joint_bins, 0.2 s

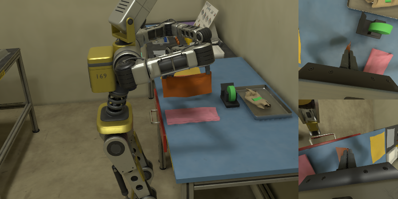R joints 101 4 -101 116 92 -40 110, 230 164 1032, -16 57 -81, 0 82 58, 2. L joints 91 40 -86 105 82 -97 -116, 459 169 1035, 14 12 -98, 0 -99 -12, 2. Torso joints 459. Base. Camera 67 -1479 1713, 4 90 -44, 100 -7 -6

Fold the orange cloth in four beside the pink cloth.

123 115 125 117 114 140 136 0 127 142 126 133 124 129 118 0 128 128 128 128
